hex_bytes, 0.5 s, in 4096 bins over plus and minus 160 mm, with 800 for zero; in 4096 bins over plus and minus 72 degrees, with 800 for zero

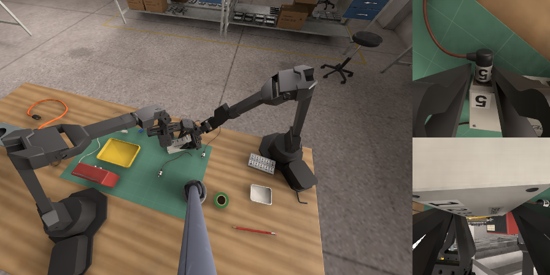R -130 613 318, -80 57 -20, 25 1 -97, 56. L -198 624 336, -5 99 -11, 96 8 28, 19. Camera 649, 0 87 49, 100 0 0

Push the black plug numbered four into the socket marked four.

8037E57F78037FE8004FF4AA66C62472783E973850
